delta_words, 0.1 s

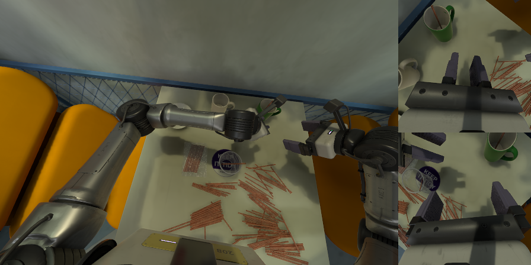R 327 413 151, -40 79 46, 77 1 64, 94. L 225 440 202, 68 67 30, 35 7 -93, 25. Camera 622, 0 93 36, 100 0 0

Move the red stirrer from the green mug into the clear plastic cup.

R right 0 L right 16 down 2 away 54 ccw 2 tipright 4
